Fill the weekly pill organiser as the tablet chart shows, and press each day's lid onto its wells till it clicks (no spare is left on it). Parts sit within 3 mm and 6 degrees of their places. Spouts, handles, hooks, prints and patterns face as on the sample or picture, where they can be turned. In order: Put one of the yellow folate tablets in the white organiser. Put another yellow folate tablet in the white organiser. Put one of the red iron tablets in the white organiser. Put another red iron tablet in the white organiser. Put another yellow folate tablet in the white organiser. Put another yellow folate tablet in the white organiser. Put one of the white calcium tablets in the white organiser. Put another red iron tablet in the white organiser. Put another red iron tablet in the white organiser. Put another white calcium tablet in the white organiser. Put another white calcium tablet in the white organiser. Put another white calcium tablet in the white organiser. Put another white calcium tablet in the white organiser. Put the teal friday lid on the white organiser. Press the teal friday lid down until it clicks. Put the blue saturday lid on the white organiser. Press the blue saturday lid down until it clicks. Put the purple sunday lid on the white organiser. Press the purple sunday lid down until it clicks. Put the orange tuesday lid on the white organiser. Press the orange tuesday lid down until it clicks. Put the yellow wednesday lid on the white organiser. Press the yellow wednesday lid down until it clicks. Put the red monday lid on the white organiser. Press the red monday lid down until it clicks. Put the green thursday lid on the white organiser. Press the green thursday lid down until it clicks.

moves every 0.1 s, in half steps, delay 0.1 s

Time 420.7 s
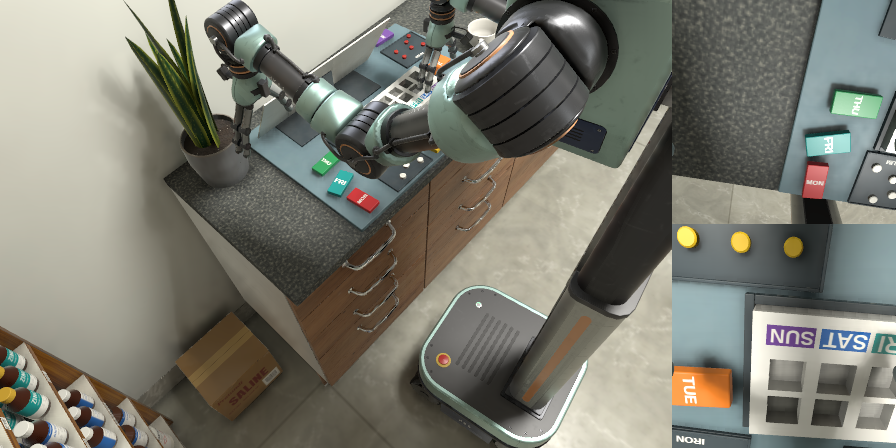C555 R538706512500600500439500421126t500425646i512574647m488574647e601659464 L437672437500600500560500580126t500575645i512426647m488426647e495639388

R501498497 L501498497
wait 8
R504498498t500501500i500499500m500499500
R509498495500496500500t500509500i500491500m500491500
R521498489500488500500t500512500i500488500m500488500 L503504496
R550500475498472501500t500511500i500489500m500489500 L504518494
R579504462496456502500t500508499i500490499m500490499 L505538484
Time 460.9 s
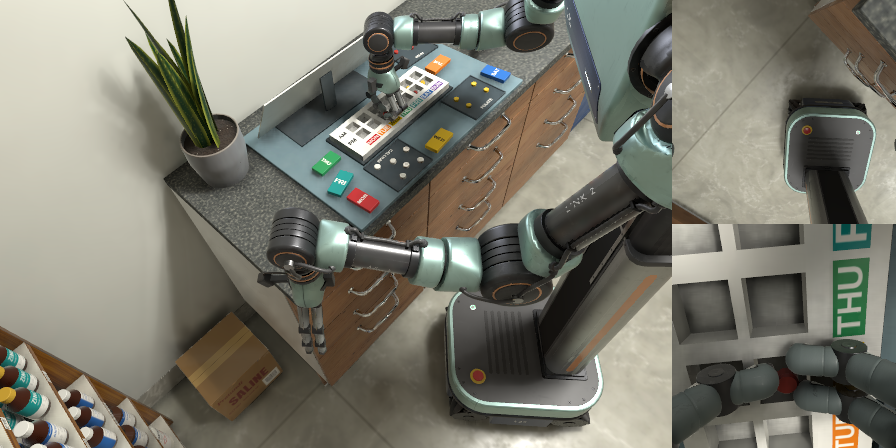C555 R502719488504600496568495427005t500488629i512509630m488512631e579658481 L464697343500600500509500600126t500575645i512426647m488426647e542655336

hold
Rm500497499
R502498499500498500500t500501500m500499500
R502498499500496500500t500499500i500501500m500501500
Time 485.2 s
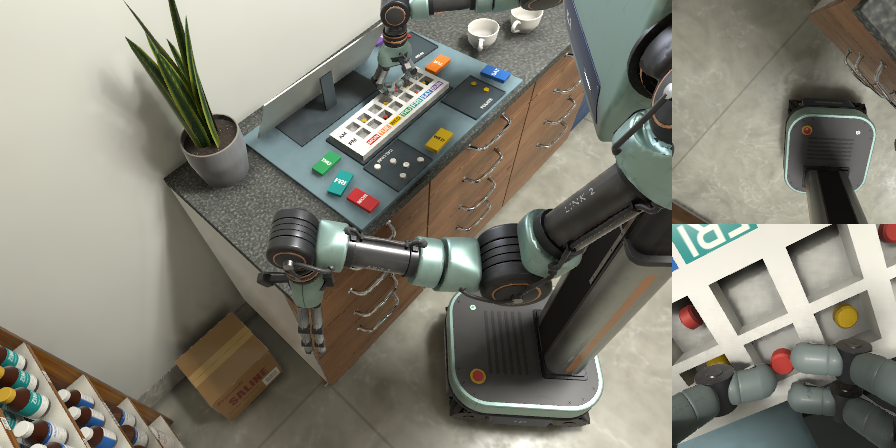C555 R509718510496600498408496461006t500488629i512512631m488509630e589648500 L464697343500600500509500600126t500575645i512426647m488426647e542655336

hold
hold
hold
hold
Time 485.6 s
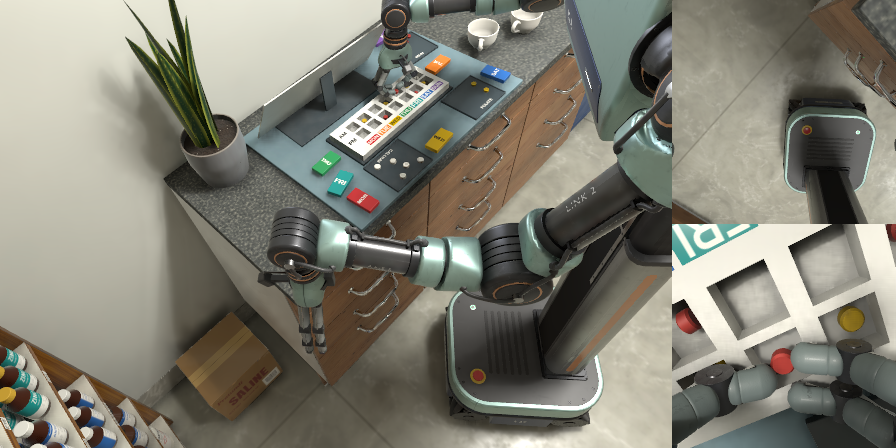C555 R509719510496600498408496461006t500488629i512512631m488509630e589648500 L465697343500600500509500600126t500575645i512426647m488426647e542655336

R503498501
hold
Rt500502500
R502498499501498502500t500501500i500499500
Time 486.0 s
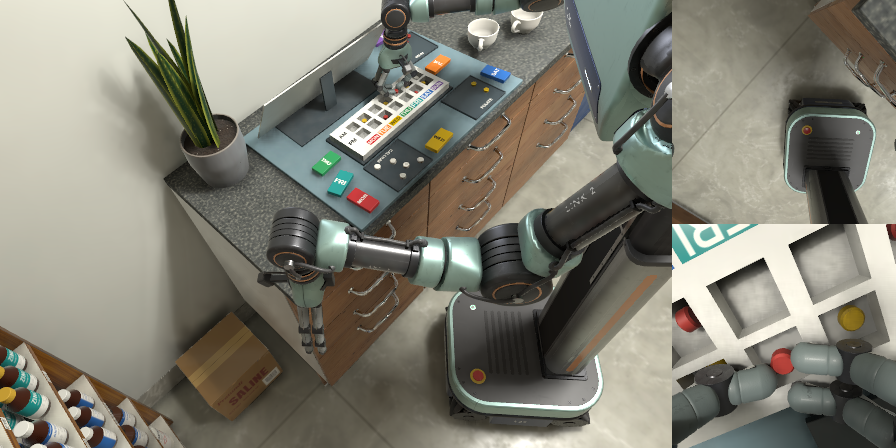C555 R509719510496600498408496461006t500488629i512512631m488509630e589648500 L464697343500600500509500600126t500575645i512426647m488426647e542655336

R502498499501496502500t500499500i500501500m500501500
Rt500497500i500502500m500503500
R502498499t500499500i500501500m500501500
R502494499t500498500i500501500m500501500
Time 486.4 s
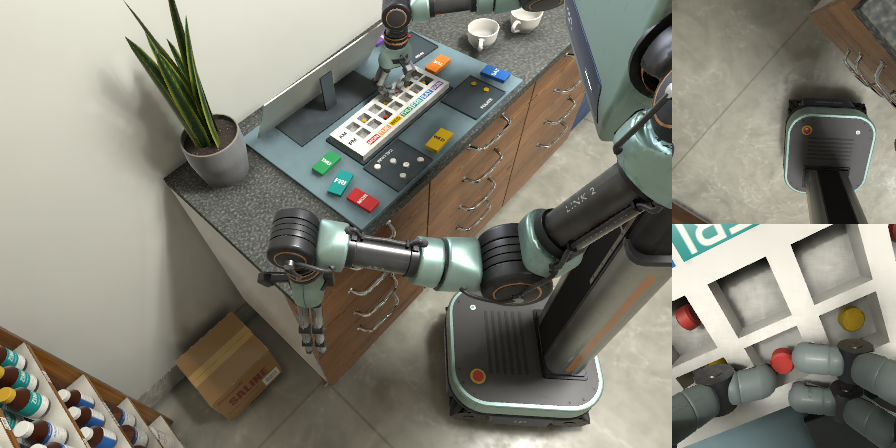C555 R509719510495600498409495460007t500487629i512513631m488510630e590648500 L464697343500600500509500600126t500575645i512426647m488426647e542655336

R502486499t500496500i500503500m500503500
R506478504500504500500t500497500m500504500
R513472512500512500500i500502500m500504501
R526478534500530500500
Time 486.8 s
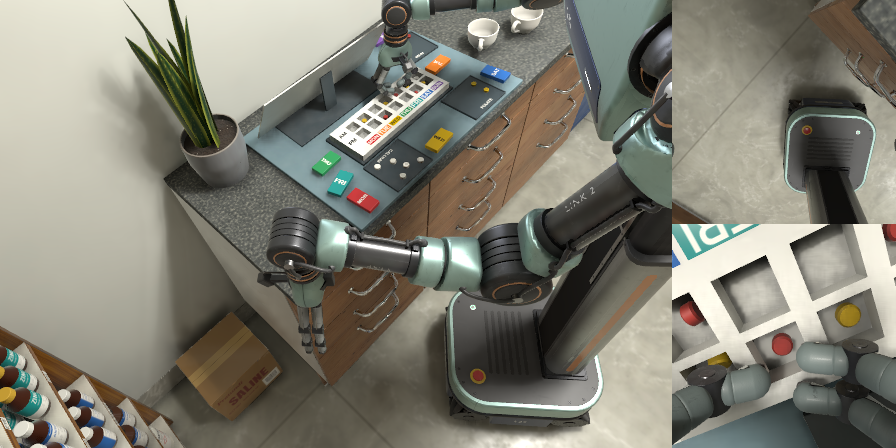C555 R509717510495600498408495460013t500484629i512515631m488513630e590647502 L464697343500600500509500600126t500575645i512426647m488426647e542655336

R542486555500550500500
R558494574498566501500
R566496585498576501500t500500501
R565498593498582501500
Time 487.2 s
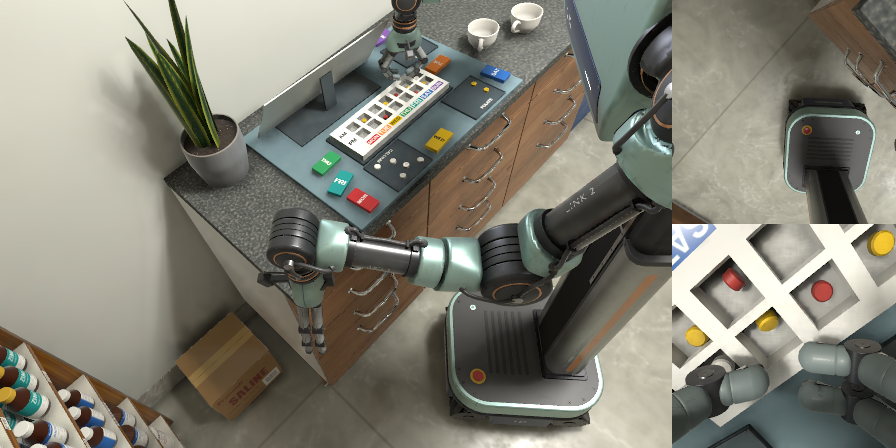C555 R516714521495600500401495491015t500484629i512516631m488515631e596637512 L464697343500600500509500600126t500575645i512426647m488426647e542655336

R556498588498582501500
R539496581498582501500
R523496576498582501500
R507496575500584500500
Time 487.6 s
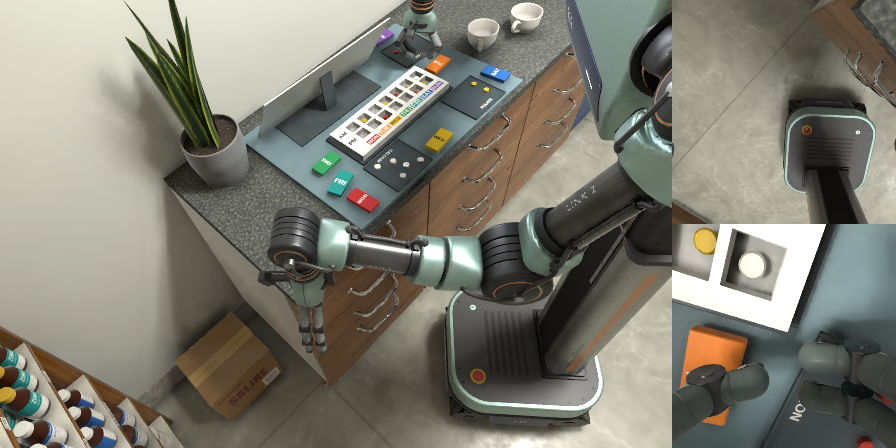C555 R528714539495600501412495547015t500483630i512516631m488515631e601621522 L465697343500600500509500600126t500575645i512426647m488426647e542655336

R491496570502582499500
R461498556502578499500
R436500542502570499500
R433506523502550499500
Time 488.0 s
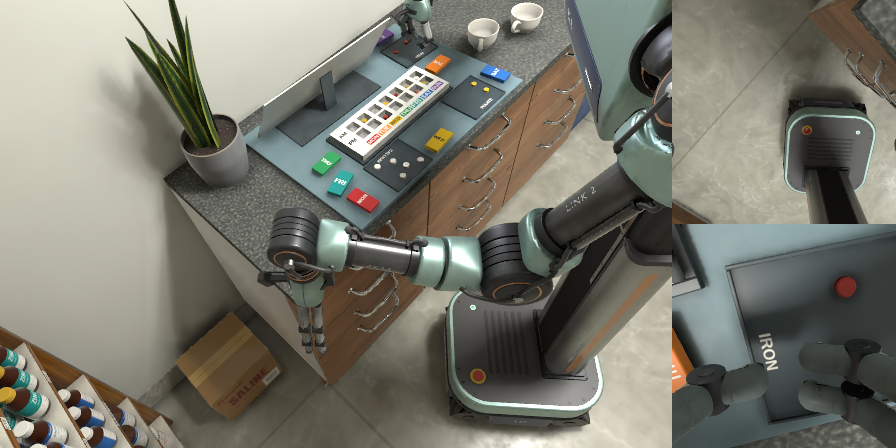C555 R525714554496600504453495588015t500483630i512516631m488515631e594625521 L464697343500600500509500600126t500575645i512426647m488426647e542655336

R448512508504532498500
R473514500504514498500
R492514497
R504508498
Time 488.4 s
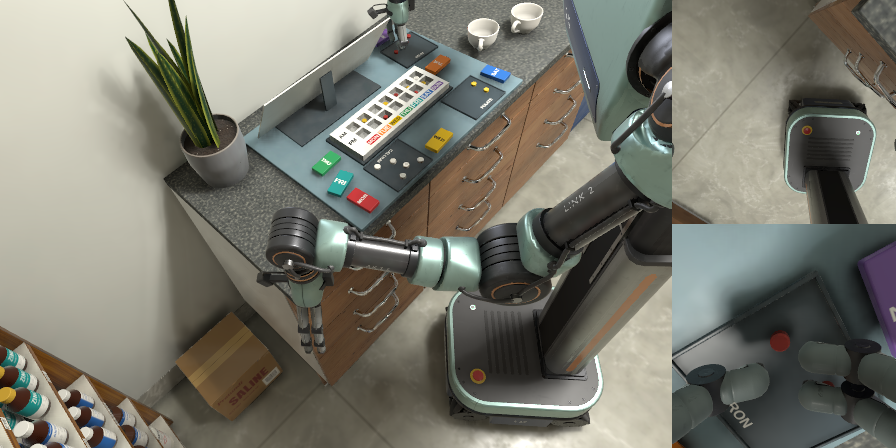C555 R514717558499600505478495597015t500483630i512516631m488515631e580634514 L464697343500600500509500600126t500575645i512426647m488426647e542655336

R504502498
hold
hold
hold
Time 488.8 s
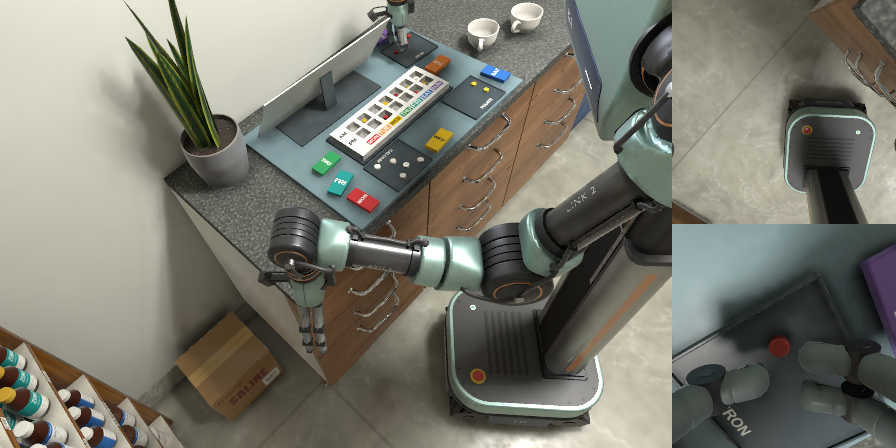C555 R514718558499600505477494597015t500483630i512516631m488515631e579635513 L465697343500600500509500600126t500575645i512426647m488426647e542655336

hold
R504502498
R505508497498500501500
R505516497
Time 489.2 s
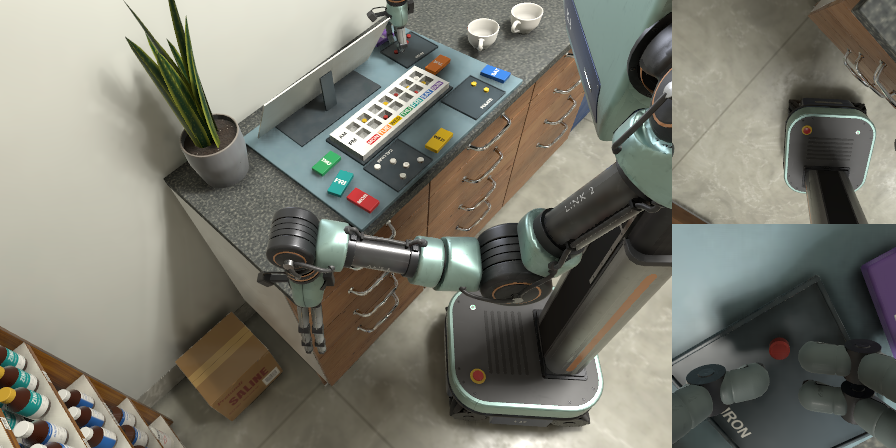C555 R514719558499600506477494597015t500483630i512516631m488515631e579635513 L464697343500600500509500600126t500575645i512426647m488426647e542655336

R504522498
R504520498
R501512497t500505500i500495500m500496500
R501502497m500495500
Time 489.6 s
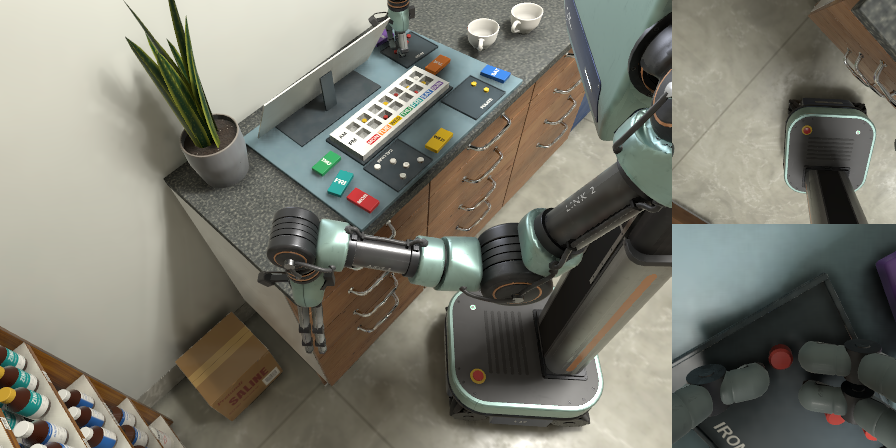C555 R515723558498600504477495597014t500484630i512516631m488515631e576637511 L464697343500600500509500600126t500575645i512426647m488426647e542655336

Rt500500499i500499500m500499500
Rt500502498i500498498m500498499
hold
Ri500498499
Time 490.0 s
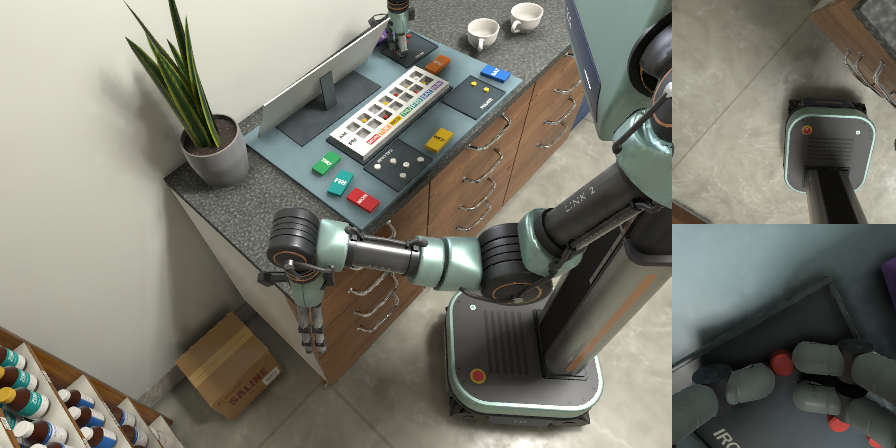C555 R515724558498600505477495597009t500486629i512512631m488512630e576637511 L464697343500600500509500600126t500575645i512426647m488426647e542655336

hold
R502490499
R504482498
R507466496
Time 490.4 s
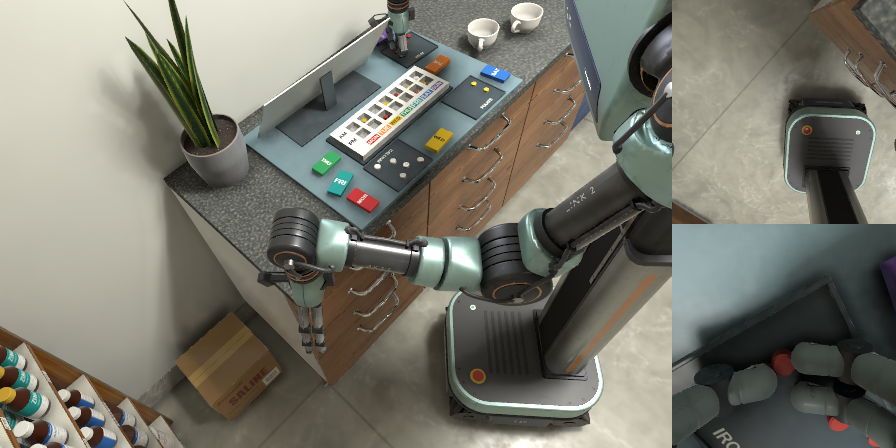C555 R515723558498600505477495597007t500488629i512512630m488511630e576637511 L464697343500600500509500600126t500575645i512426647m488426647e542655336

R512454494502500504500
R529458487504494507500
R549472477505488511500i500498499
R557480471507484514500
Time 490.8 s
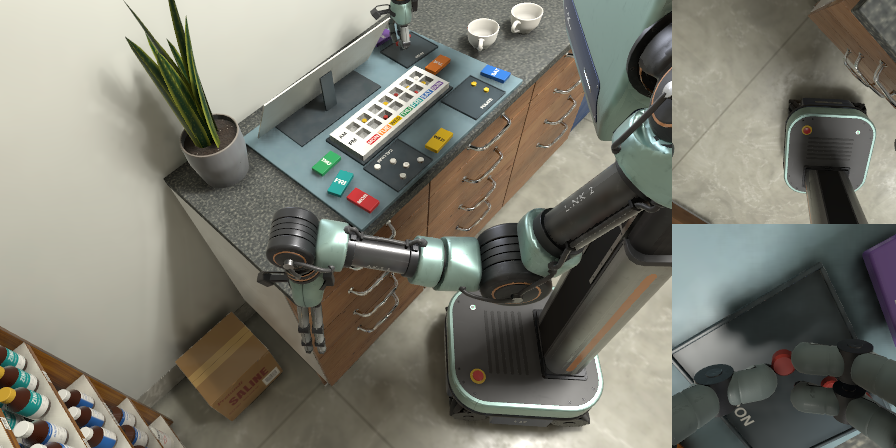C555 R517716557496600506476493597007t500488629i512512630m488511630e586632516 L464697343500600500509500600126t500575645i512426647m488426647e542655336

R552484453507480514500m500499500
R544490428509474513500
R526496406507472510500
R497498394505472504500t500502500
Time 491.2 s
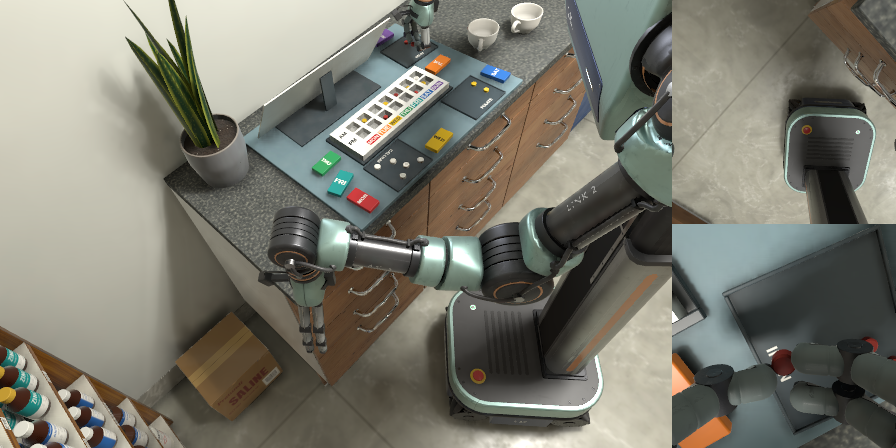C555 R527713548485598511464484592006t500488629i512512630m488510630e602615525 L465697343500600500509500600126t500575645i512426647m488426647e542655336

R472498393502476499500
R459498393501476497500i500497499
R449498391502476495500t500502499
R439498394501478493500
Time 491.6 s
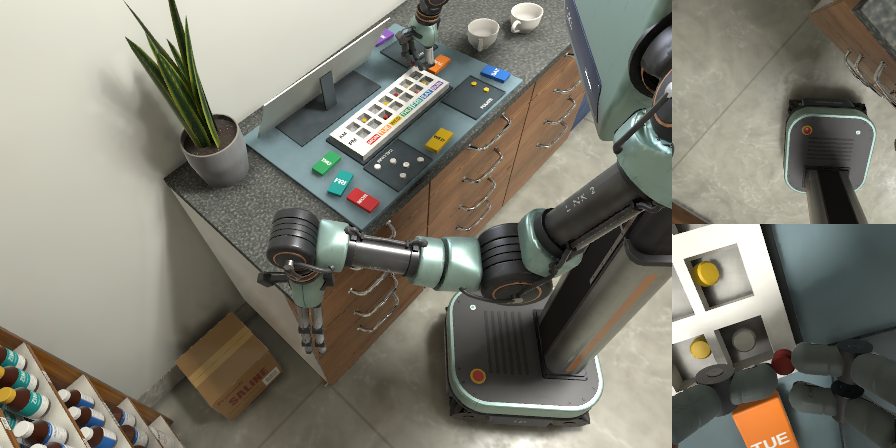C555 R523713526482598511447481583006t500488629i512512630m488510630e606622520 L464697343500600500509500600126t500575645i512426647m488426647e542655336

R428498393497480490500m500499500
R420498395496482488500
R415500391496482488500
R417500390498482487500
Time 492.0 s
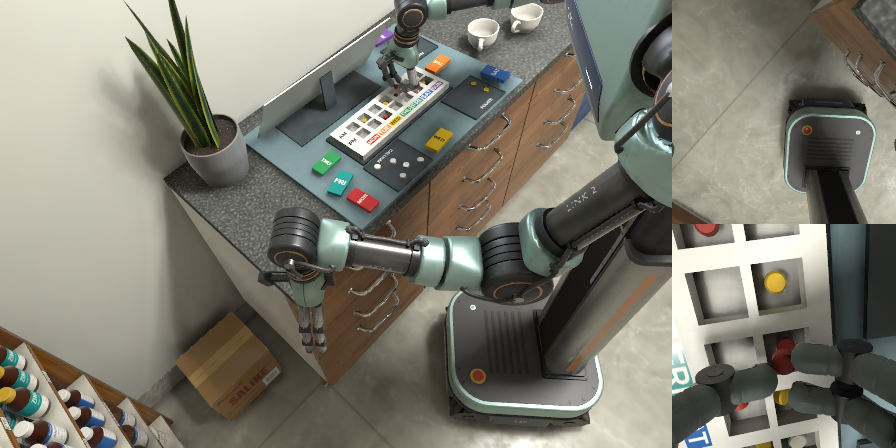C555 R509713505487599507435486575006t500488629i512512631m488509630e595648499 L465697343500600500509500600126t500575645i512426647m488426647e542655336

R421498390497480490500
R431498396498480492500
R449502414497484495500
R467508440498488496500
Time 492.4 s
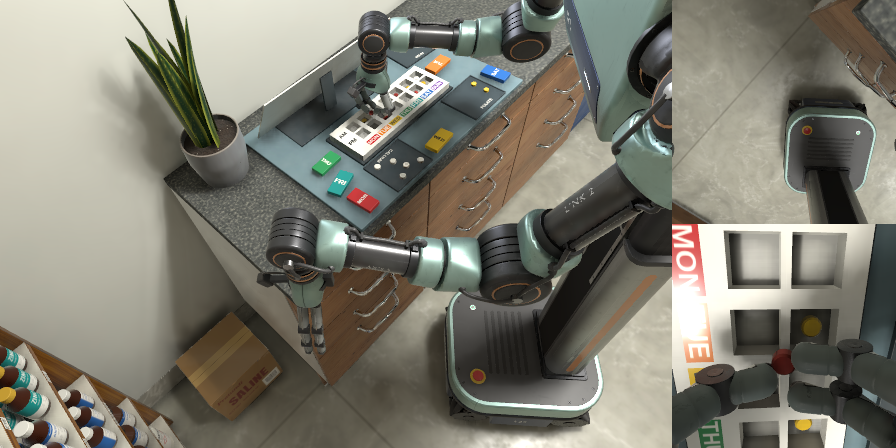C555 R492714483494600504424493565005t500488629i512512631m488509630e575660473 L464697343500600500509500600126t500575645i512426647m488426647e542655336

R483516466
R495522485500496500500
R501520497
R502512499
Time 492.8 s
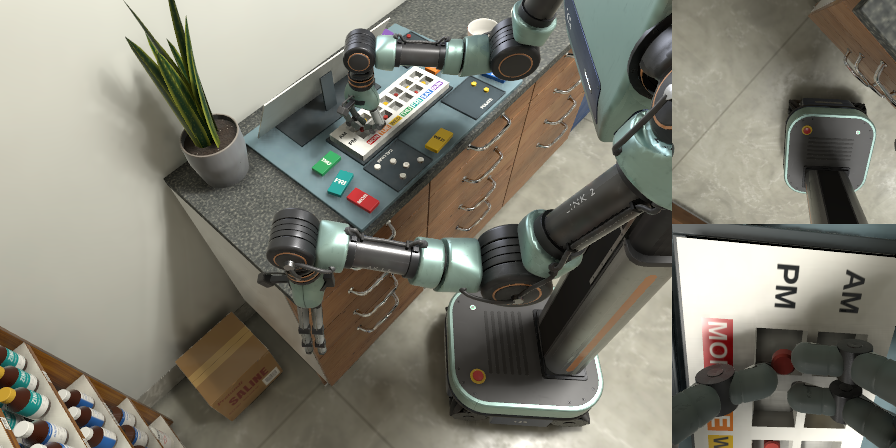C555 R487717474496600503420495560005t500488629i512512631m488509630e569660464 L464697343500600500509500600126t500575645i512426647m488426647e542655336

hold
hold
hold
R503498501
hold
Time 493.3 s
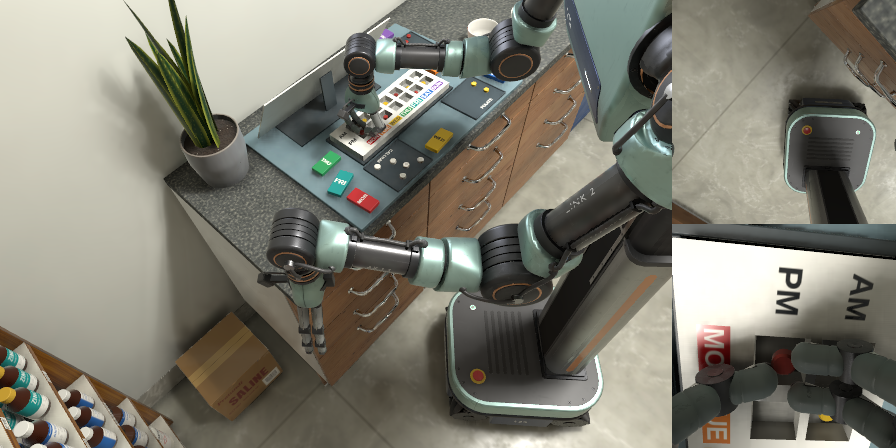C555 R487719474495600503420494560005t500488629i512512631m488509630e569660464 L464697343500600500509500600126t500575645i512426647m488426647e542655336

R504498503
R504498503
hold
hold
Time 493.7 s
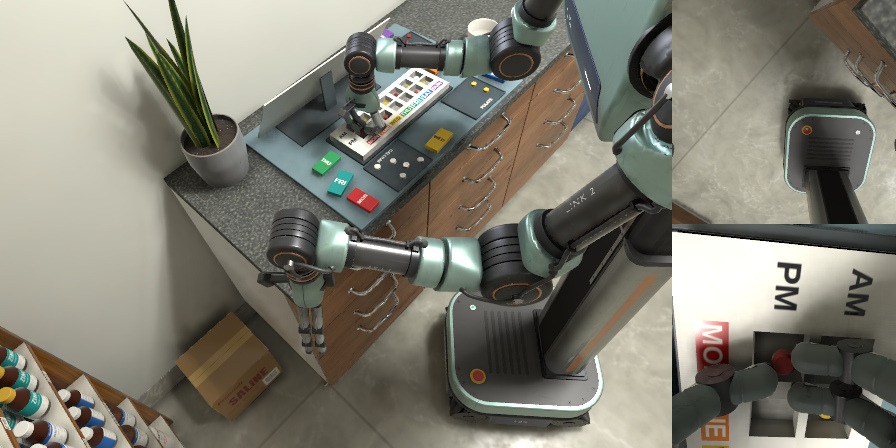C555 R487719474495600503420494560005t500488629i512512631m488509630e569660464 L464697343500600500509500600126t500575645i512426647m488426647e542655336

hold
R504498498
hold
Ri500498500
Rt500501500i500499500
R502498499500498500500t500499500i500501500m500501500
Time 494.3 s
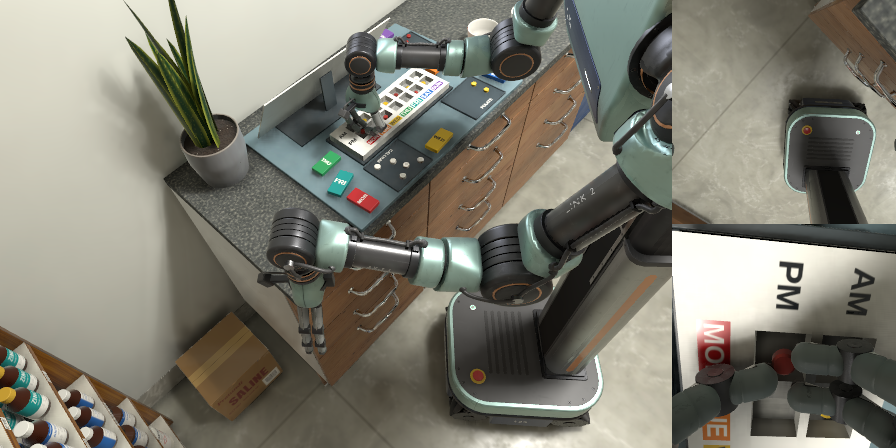C555 R487719474495600503420494560005t500488629i512512631m488509630e569660464 L464697343500600500509500600126t500575645i512426647m488426647e542655336

Rt500497500i500502499m500503500
R502498499500498500500t500499500i500500499m500501500
R504494498t500495500i500505500m500506500
R504488498i500504500m500506500
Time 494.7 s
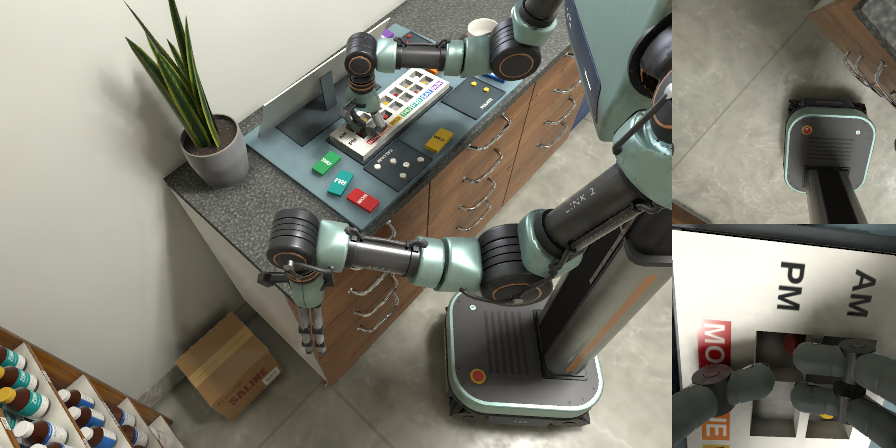C555 R487719474496600503419495559009t500486629i512513630m488511630e569660464 L464697343500600500509500600126t500575645i512426647m488426647e542655336

R509478491500498500500m500505501
R518472482500494500500m500503501
R535478459500488500500
R552488440500484500500
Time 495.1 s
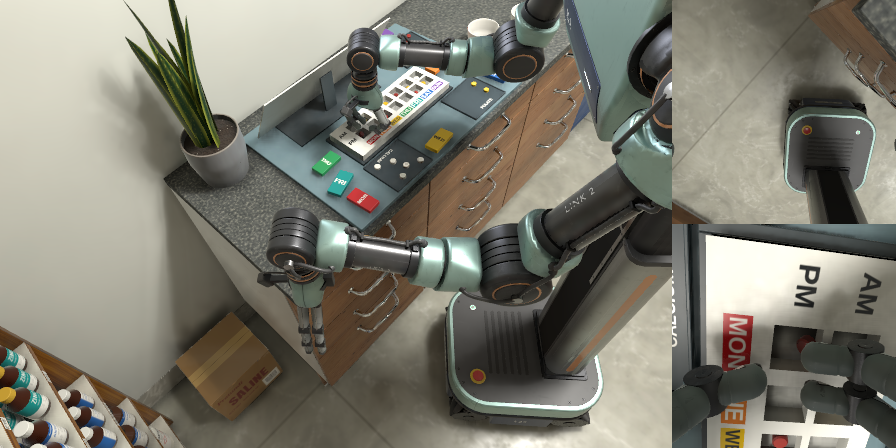C555 R489714471495600503418495557017t500482629i512517630m488516630e571661463 L464697343500600500509500600126t500575645i512426647m488426647e542655336

R558494432500482500500
R551496441502484499500
R531498464502490499500
R514500484499496498500
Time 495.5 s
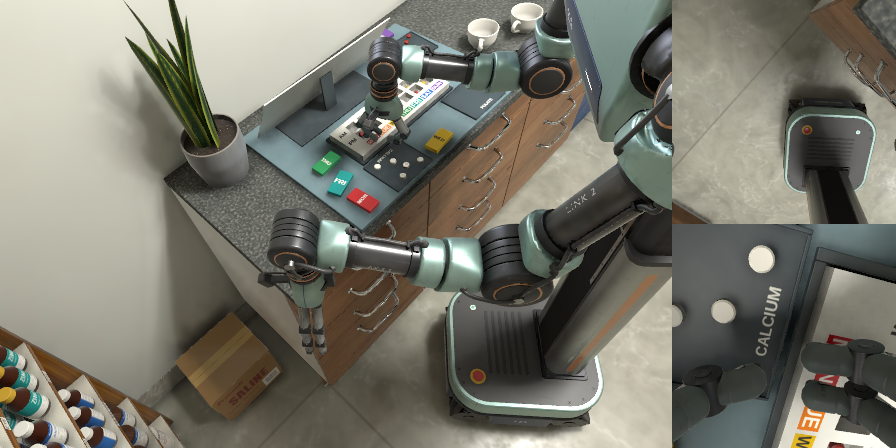C555 R500713459495600503412494547018t500482629i512517630m488517631e581663452 L465697343500600500509500600126t500575645i512426647m488426647e542655336

R504500495
hold
hold
R503498501
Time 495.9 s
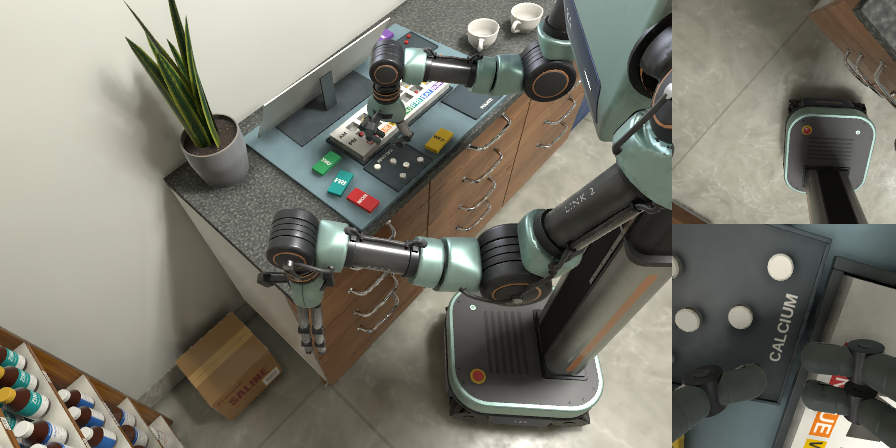C555 R501714458496600502411495546018t500482629i512517630m488517631e582663449 L464697343500600500509500600126t500575645i512426647m488426647e542655336

B499500501
B495497509
B487491525
B478484543
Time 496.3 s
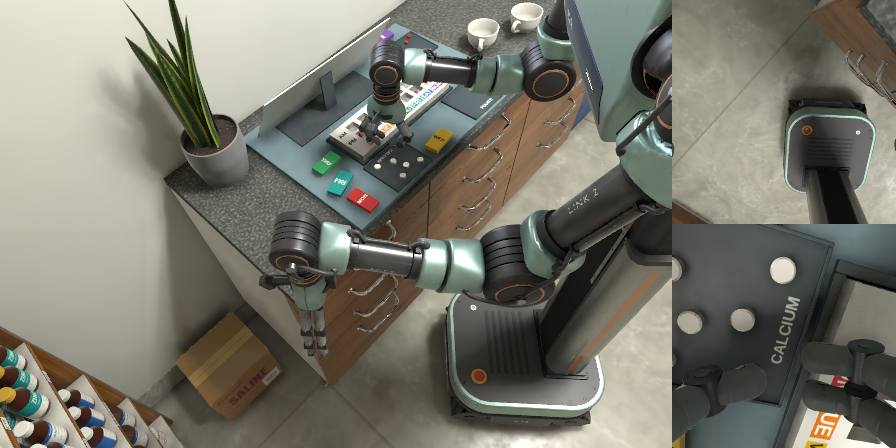C555 R500714457496600502411495545018t500482629i512517630m488517631e582663449 L466698341500600500507500600126t500575645i512426647m488426647e543655336

B469479558
B465476565
B463474568
B466475566
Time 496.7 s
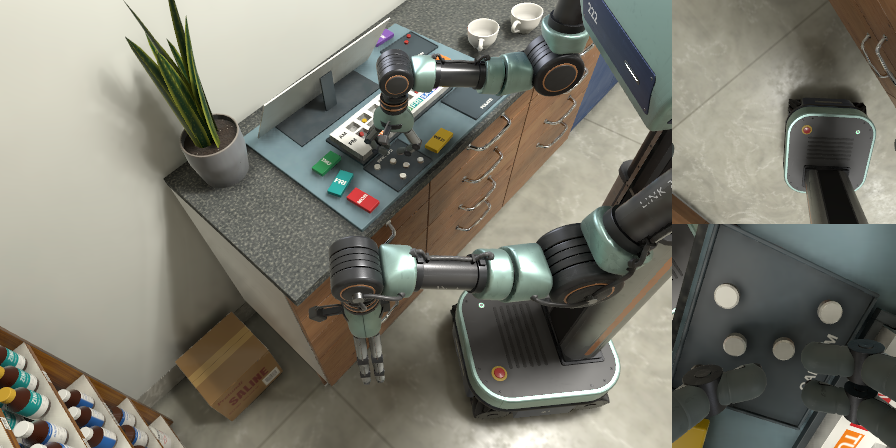C555 R505713447495600502404495529018t500482629i512517630m488517631e586663453 L490697328500600500490500600126t500575645i512426647m488426647e564656335

B470479558
B478484544
B486490527
hold
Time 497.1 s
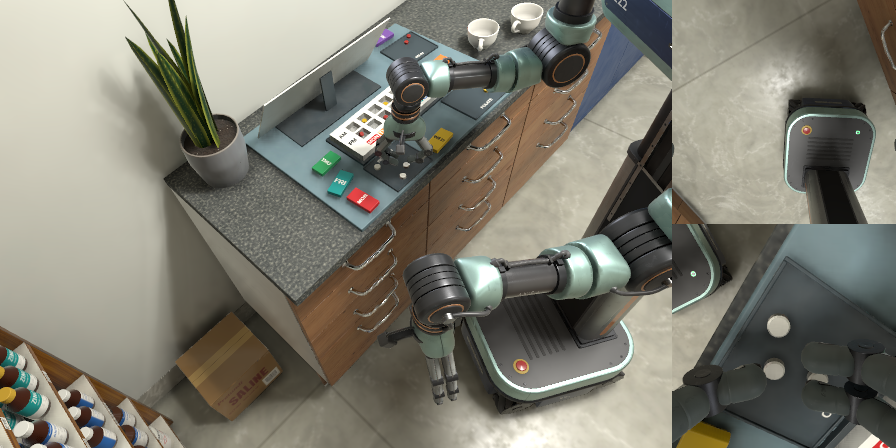C555 R509713440495600501401495514018t500482629i512517630m488517631e588663458 L513697320500600500475500597126t500575645i512426647m488426647e586655338

hold
hold
hold
hold
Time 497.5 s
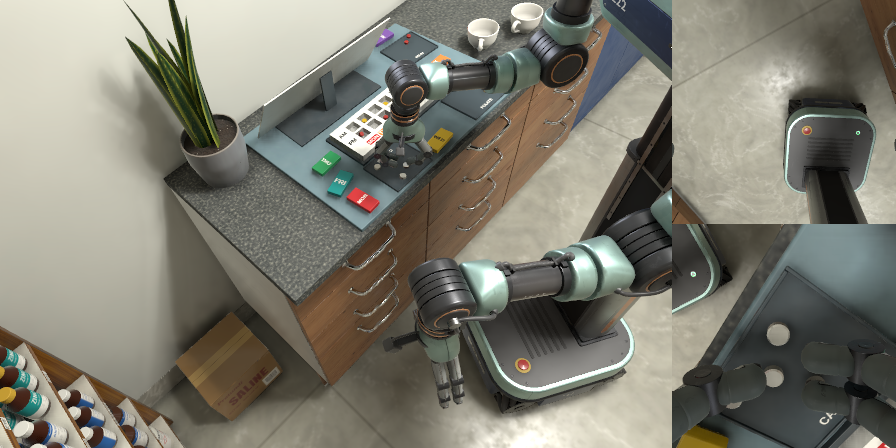C555 R509714439495600501401495514018t500482629i512517630m488517631e588663459 L513698319500600500475500597126t500575645i512426647m488426647e589655339

hold
hold
hold
hold
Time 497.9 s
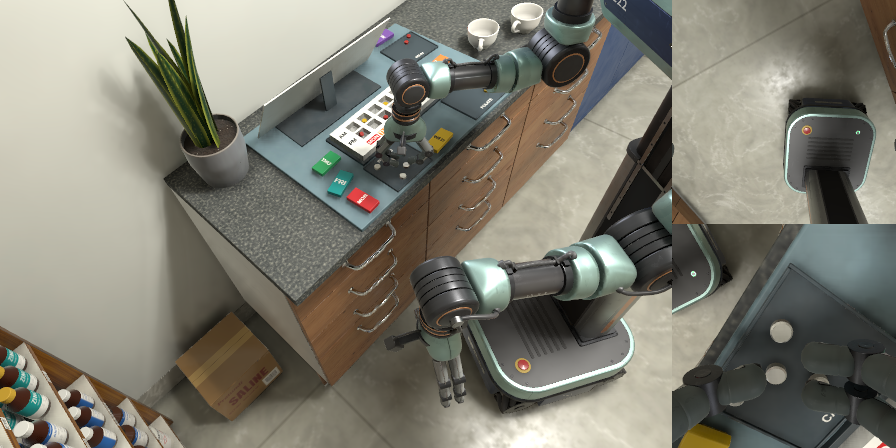C555 R510713440495600501401495514018t500482629i512517630m488517631e589663459 L514697319500600500475500597126t500575645i512426647m488426647e589655339

hold
hold
R502498499
R502502499500498500500
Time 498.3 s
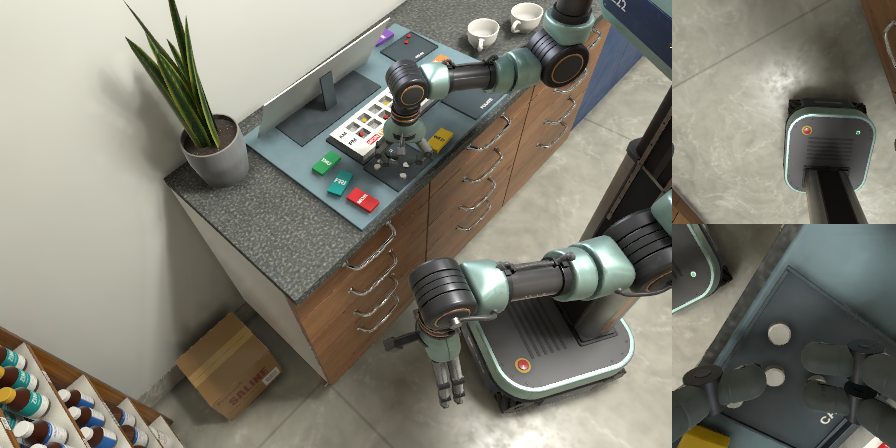C555 R509714440495600501401495514018t500482629i512517630m488517631e589663459 L514697319500600500475500597126t500575645i512426647m488426647e589655339

R501508497
R501518497
R501522497
R502518499
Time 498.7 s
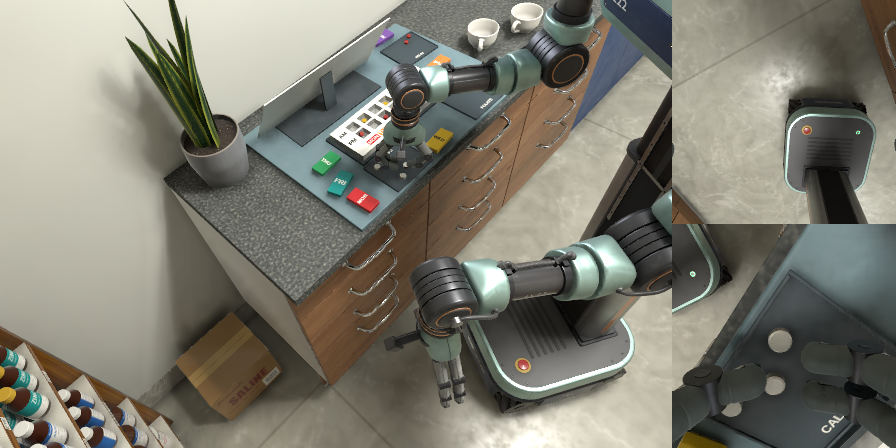C555 R509716439495600501401495513018t500482629i512517630m488517631e589663458 L514697319500600500475500597126t500575645i512426647m488426647e589655339

R501508502
hold
hold
hold
R503504501499500503500
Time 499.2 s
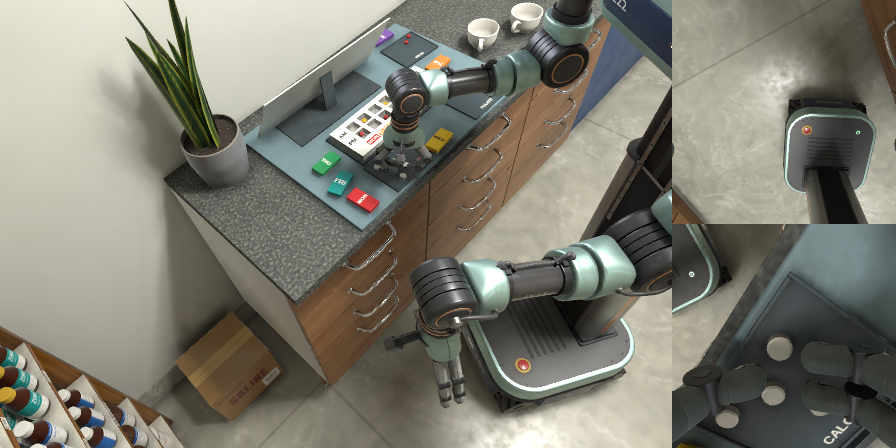C555 R509718439495600501401495513018t500482629i512517630m488517631e589663459 L514697319500600500475500597126t500575645i512426647m488426647e589655339

R504510503
R505518504
R502524504
R503520501
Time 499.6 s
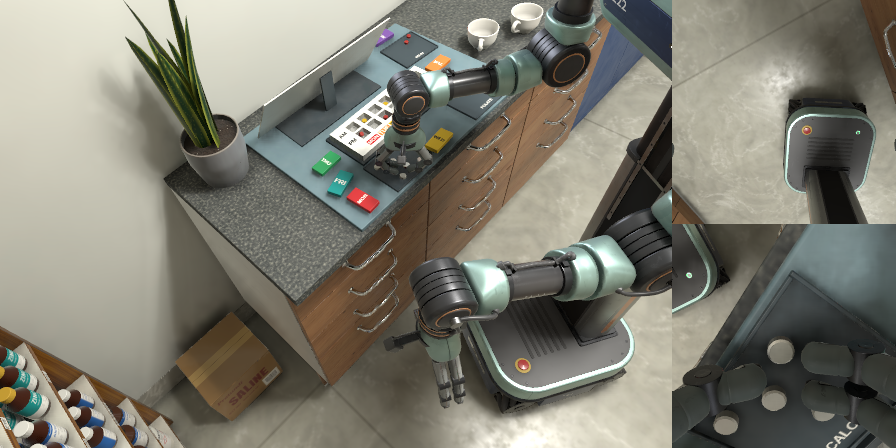C555 R509720439494600500401494513018t500482629i512517630m488517631e589663459 L514697319500600500475500597126t500575645i512426647m488426647e589655339

R502512499t500505500i500496500m500496500
R502504499501498502500t500506500i500495500m500495500
Rm500495500
R503498501500500500500t500500499i500499500m500499500
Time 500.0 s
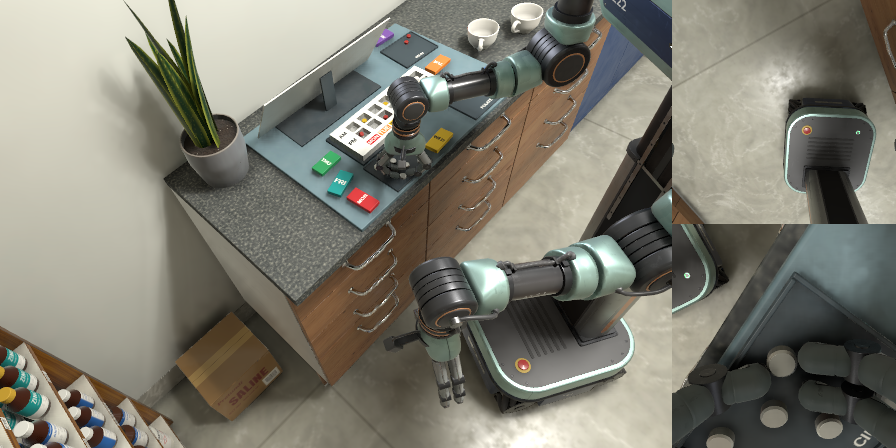C555 R509724439494600501401494512011t500486630i512514630m488514631e590663459 L514697319500600500475500597126t500575645i512426647m488426647e589655339

Rt500501498i500499499m500500499
hold
Rt500502499i500498499m500499499
R501492502
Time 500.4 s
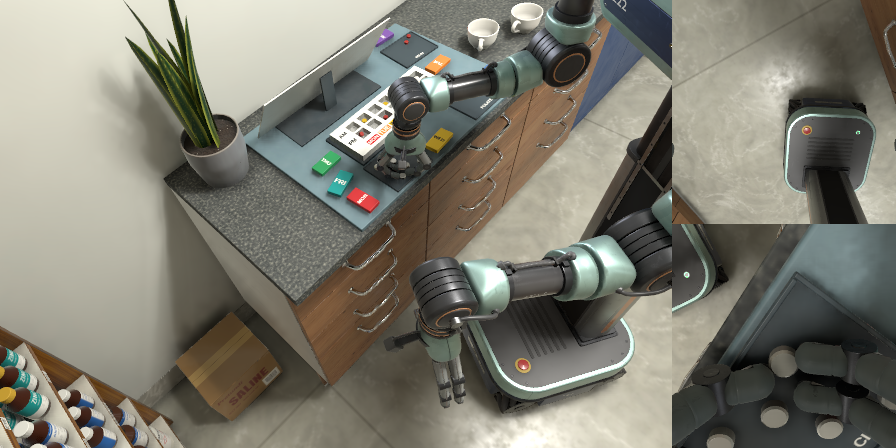C555 R509724439494600501401494512010t500486629i512514630m488512630e590663459 L514697319500600500475500597126t500575645i512426647m488426647e589655339

R503484501
R501466502
R498454505500504500500
R487456522500520500500
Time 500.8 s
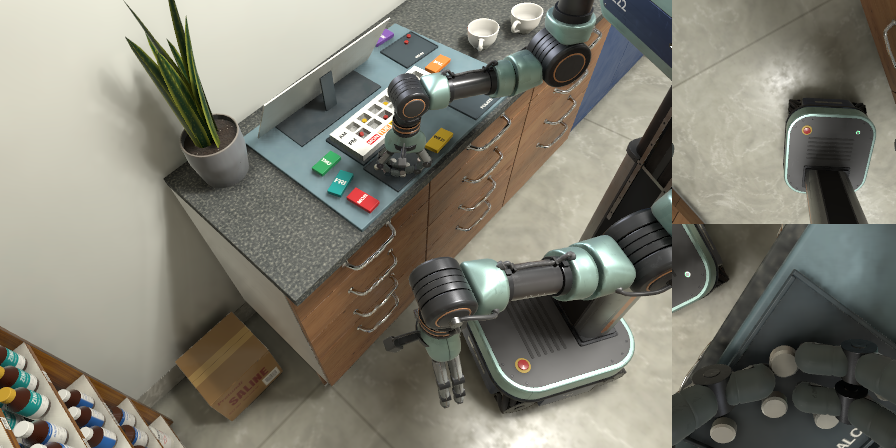C555 R509721440494600501401494512009t500487629i512514630m488512630e590663459 L514697319500600500475500597126t500575645i512426647m488426647e589655339

R473472543499538498500
R453486571499562498500
R436494595499580498500
R428498606499590498500i500497499
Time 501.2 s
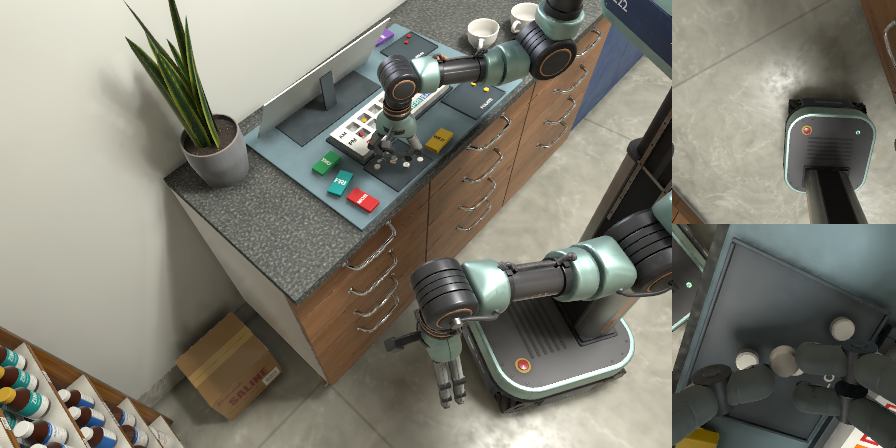C555 R503714448495600502407495538009t500487629i512514630m488512630e583663468 L514697319500600500475500597126t500575645i512426647m488426647e589655339

R426498610498594501500
R433496602501590502500t500502500
R440496593501584502500
R457496565501562502500m500499500
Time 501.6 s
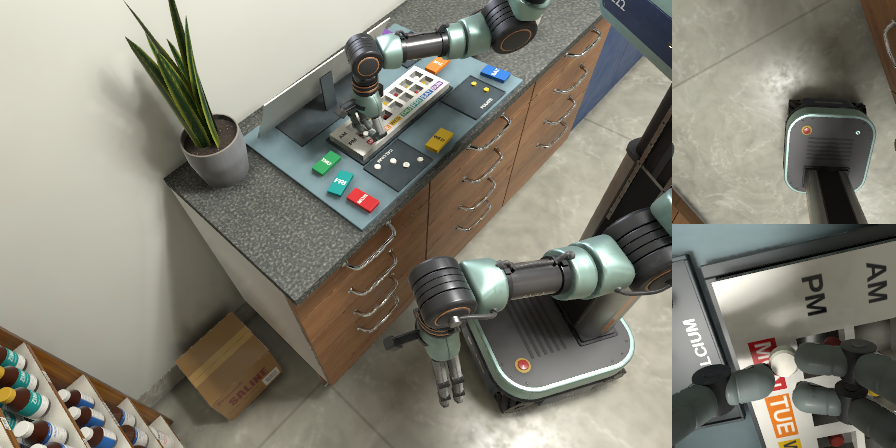C555 R488714470498600504448495585009t500486629i512514630m488512630e568657484 L513697319500600500475500597126t500575645i512426647m488426647e589655339

R475498540501536502500
R490500516501516502500
R500504504
R504504498
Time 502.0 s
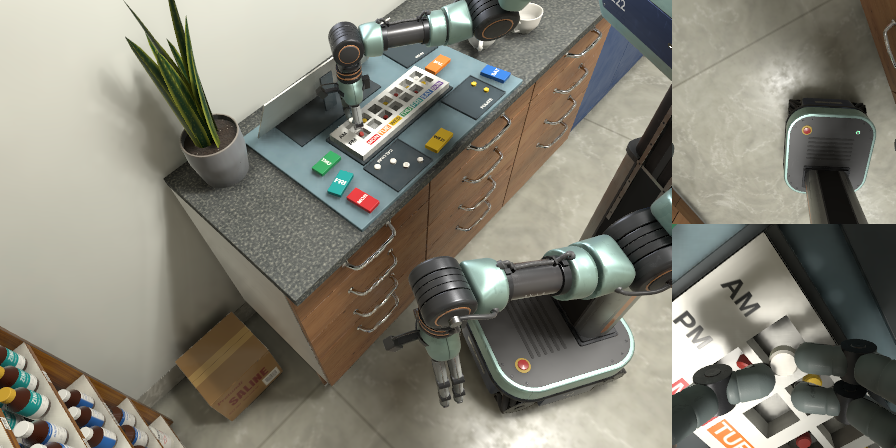C555 R481715480498600505477495597008t500487630i512514630m488511630e561653488 L514697319500600500475500597126t500575645i512426647m488426647e589655339

R504504498
hold
R502500499
hold
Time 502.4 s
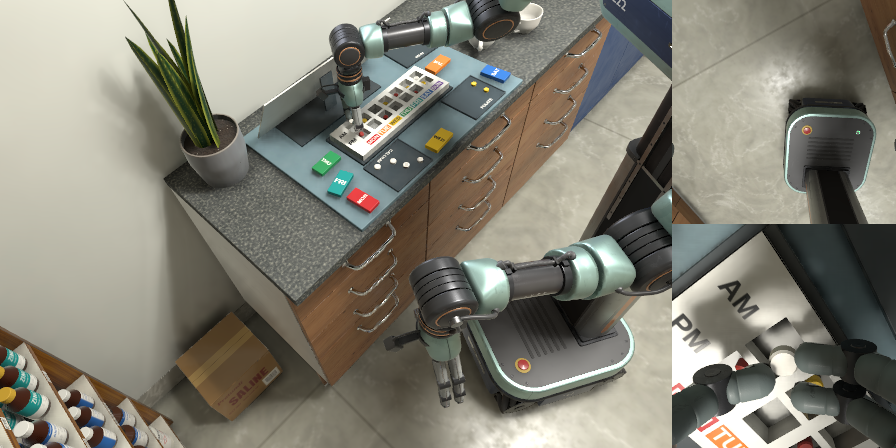C555 R481716480498600505477495597008t500487630i512514630m488511629e561653488 L514697319500600500475500597126t500575645i512426647m488426647e589655339

hold
hold
hold
R504498498
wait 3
R504500498
R504506498
R504512500
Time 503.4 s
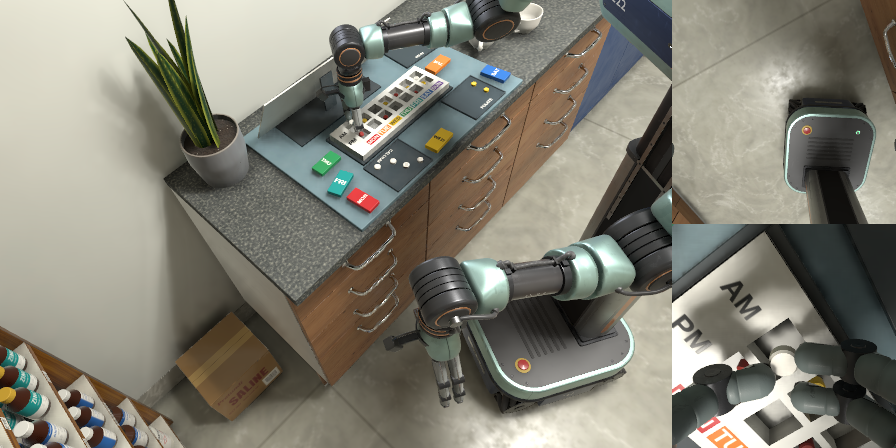C555 R481716479498600505477495597008t500487630i512514630m488511629e562653488 L514697319500600500475500597126t500575645i512426647m488426647e589655339

R504514500
R504510500
R502504499
hold
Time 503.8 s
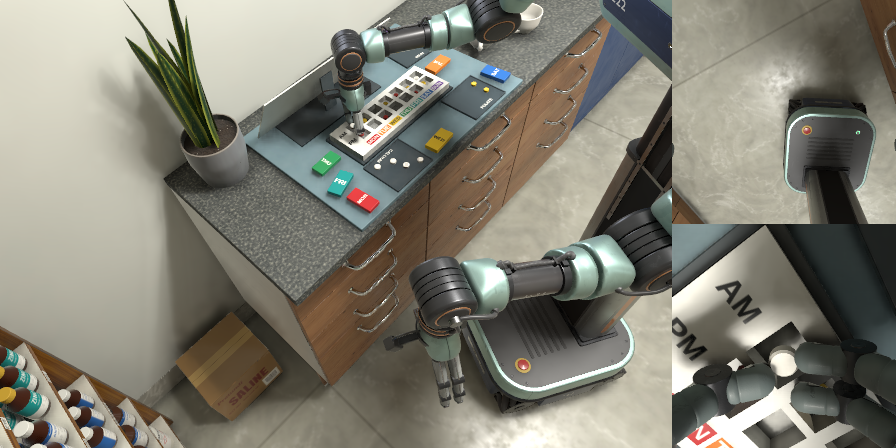C555 R482719479498600505477495597008t500487630i512514630m488511629e562654487 L514697319500600500475500597126t500575645i512426647m488426647e589655339

Ri500498499
Rt500501500i500499500
R503498501500498500500t500499500i500501500m500501500
Rt500497500i500502500m500503500
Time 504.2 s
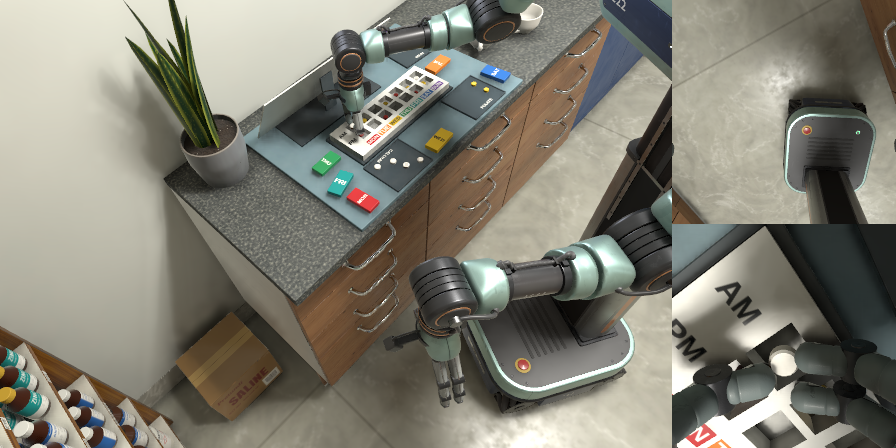C555 R482719479498600505477495597008t500487630i512514631m488511629e562653487 L514697319500600500475500597126t500575645i512426647m488426647e589655339

R503498501500498500500t500499500i500501500m500501500
R504494498t500498500i500502500m500502500
R504486498t500497500i500502500m500503500
R508478494m500504500
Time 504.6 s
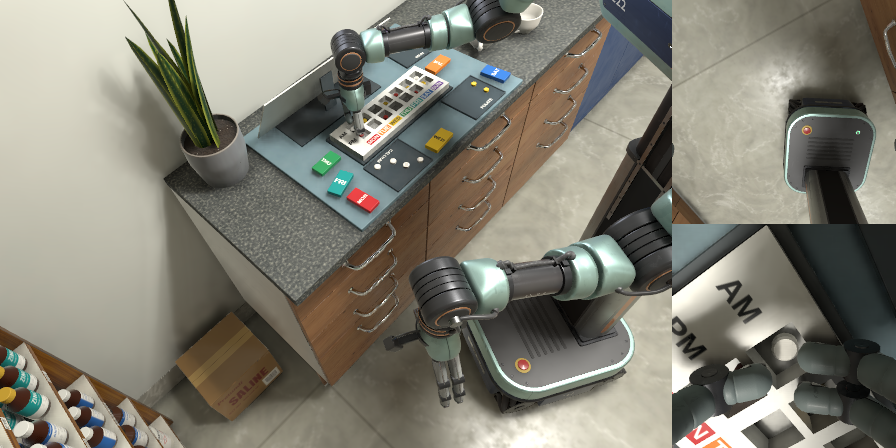C555 R482718479498600505476495597012t500485630i512515631m488513630e562653487 L514697319500600500475500597126t500575645i512426647m488426647e589655339

R514474484500504500500m500503501
R534478460500508500500m500502501
R554488434500512500500
R574496411502516499500
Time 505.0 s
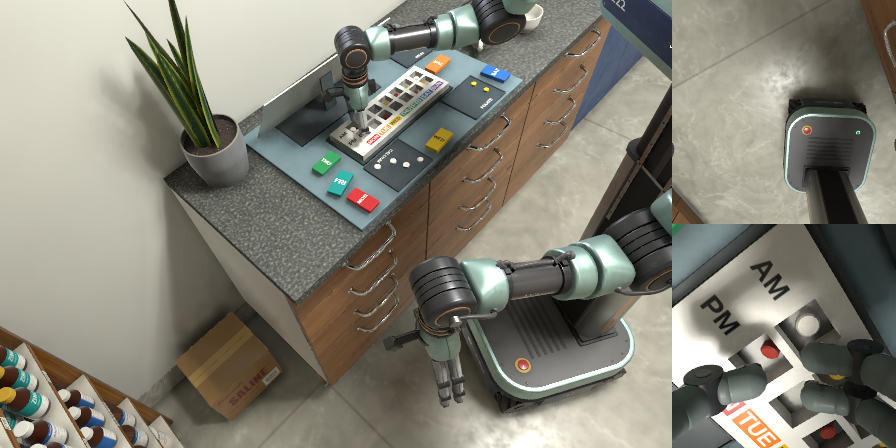C555 R486714474498600505479495598017t500482630i512517631m488516630e564655487 L514697319500600500475500597126t500575645i512426647m488426647e589655339

R583496399502520499500
R575498405499518498500
R566502422499514498500
R542510450499510498500
